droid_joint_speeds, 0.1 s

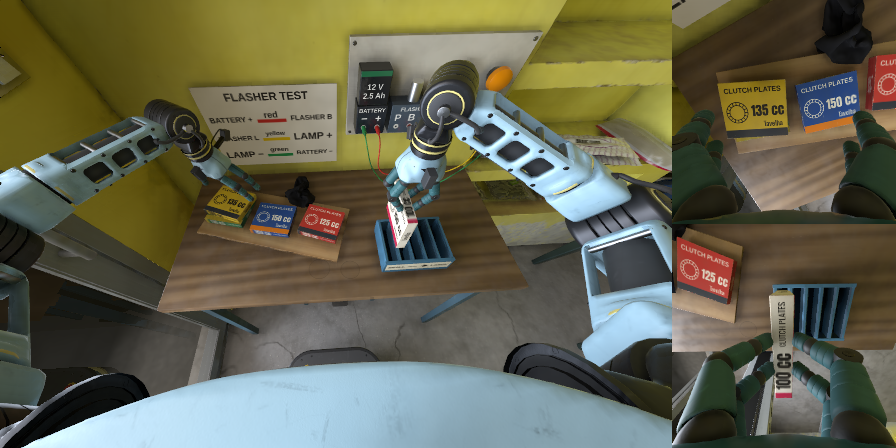R joints 68 46 -58 114 -98 110 -28, 429 -177 241, 0 0 -100, 0 -100 0, 15, tips 19 -17 129, 19 14 130, -19 14 130, -19 -16 130. L joints 80 49 -85 81 -97 76 -83, 582 263 153, 17 -9 -98, -44 -90 0, 112, tips 19 77 125, 19 -77 124, -19 -76 125, -19 75 125. Torso joints 732. Base. Head -4 56. Camera 125 -4 619, 55 -3 -83, -6 -100 0

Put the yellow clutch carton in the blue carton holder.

[0.00, 0.00, 0.00, 0.00, 0.00, 0.00, 0.00, 1.00, 0.000, 0.000, 0.000, 0.000, 0.000, 0.000, 0.000, 0.000, 0.000, 0.000, 0.000, 0.000, 0.00, -0.34, -0.04, -0.87, 0.12, 0.27, 0.03, 0.00, 0.000, 0.028, -0.011, 0.000, -0.028, -0.001, 0.000, -0.034, -0.019, 0.000, 0.045, -0.020, 0.000, 0.000, 0.000, 0.00, 0.00, 0.00]
